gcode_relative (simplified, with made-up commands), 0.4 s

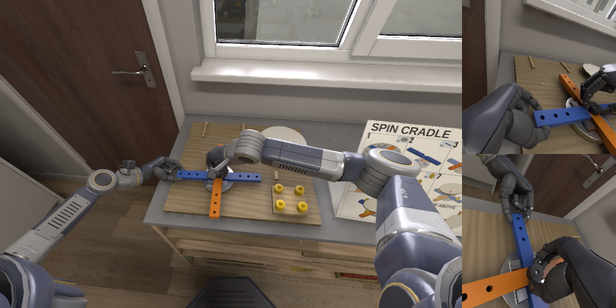R 480 46 68, -1 -1 -100, 71 71 -1, 25, tips 15 27 124, 24 67 125, 6 66 124, -10 41 57, -22 41 51. L 484 187 49, -2 -80 -60, -100 3 0, 13, tips 16 -27 124, 16 -66 125, 6 -45 63, -10 -43 56, -22 -42 51. Base. Head 0 50. Camera 111 1 605, 65 0 -76, 0 -100 0

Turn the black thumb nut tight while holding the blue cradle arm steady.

T1 G91 G1 X1.0 Y0.3 Z0.3 A0.3 B-0.3 C-43.9 S9.8
T1 M100 (thumb) 0.9 5.0 -1.6
T1 M100 (index) -0.2 -1.2 -0.6
T1 M100 (middle) 0.0 -1.2 -0.1
T1 M100 (ring) 0.0 2.4 -1.2
T2 G91 G1 X0.0 Y0.0 Z0.0 A0.0 B0.0 C0.0 S0.0
